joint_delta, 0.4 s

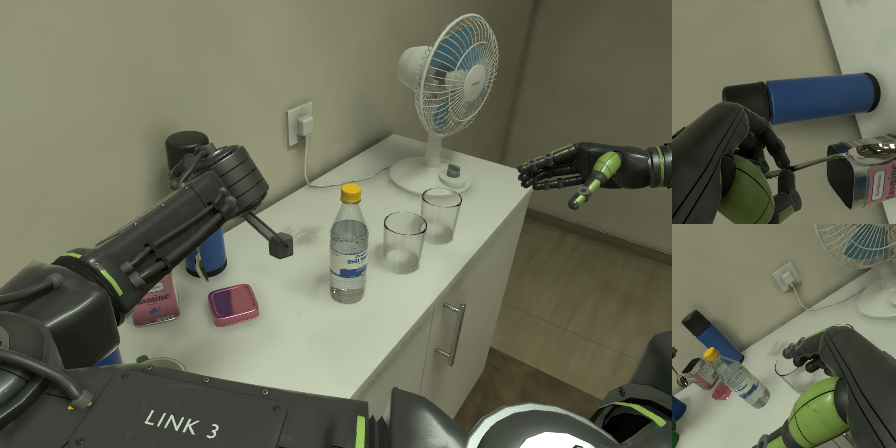R joints 123 43 -142 98 -137 -26 -45, 527 -74 236, -21 90 -37, 98 22 0, 93, tips 15 -7 125, 21 101 126, 4 100 125, -13 101 122, -28 99 105. L joints 103 75 -102 107 37 -61 12, 550 480 203, 28 71 -65, -94 32 -5, 0, tips 19 -36 106, 20 -53 108, 7 -44 68, -10 -41 61, -22 -40 55. Torso joints 377. Camera -72 346 585, 83 -13 -55, -15 -99 2

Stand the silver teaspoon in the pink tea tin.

R500500500501500500500499t500500500i500500500m500500500r500500500l500501499 L466427482401329455551500t500497499i501505498m500500499r500500500l500500500
